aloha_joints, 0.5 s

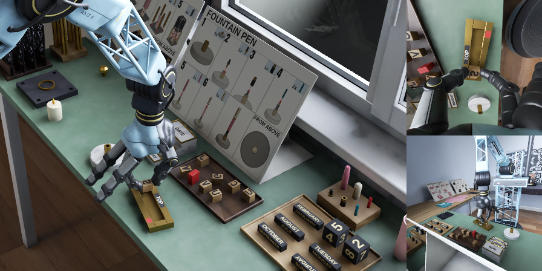R joints 17 48 26 104 -31 38 -143, 708 25 65, -4 1 -100, -98 19 4, 21, tips 0 -23 176, 30 125 156, 0 21 178, -30 125 156. Torso joints 498. Camera 65 -954 1113, 50 61 -62, 79 -61 4
[0.303, 0.838, 0.452, 1.811, -0.538, 0.662, -2.488, 0.14, 0.000, -0.023, 0.176, 0.030, 0.125, 0.156, 0.000, 0.021, 0.178, -0.030, 0.125, 0.156, 0.498]

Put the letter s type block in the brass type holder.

[0.298, 0.859, 0.443, 1.806, -0.551, 0.647, -2.489, 0.04, 0.000, -0.017, 0.173, 0.030, 0.125, 0.157, 0.000, 0.011, 0.174, -0.030, 0.125, 0.157, 0.498]
